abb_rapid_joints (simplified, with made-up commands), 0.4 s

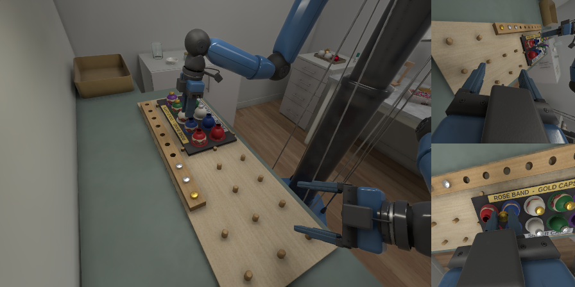R joints 21 9 104 1 -103 -6, 491 -364 129, 17 -4 -98, -24 -97 -1, 23. L joints 10 14 87 55 -97 -36, 545 110 167, 12 -81 -58, -64 -51 57, 75. Torso joints 808. Base. Camera 836 130 511, -53 -53 -66, -74 67 7
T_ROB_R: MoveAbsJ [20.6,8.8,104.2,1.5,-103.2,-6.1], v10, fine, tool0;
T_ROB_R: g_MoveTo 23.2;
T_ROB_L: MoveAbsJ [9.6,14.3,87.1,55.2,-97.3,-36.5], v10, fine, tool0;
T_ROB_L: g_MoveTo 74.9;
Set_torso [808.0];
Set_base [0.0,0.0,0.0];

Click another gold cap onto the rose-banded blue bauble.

T_ROB_R: MoveAbsJ [23.8,6.0,106.2,1.8,-102.6,-9.2], v80, fine, tool0;
T_ROB_R: g_MoveTo 0.0;
Set_base [0.1,-0.1,0.0];
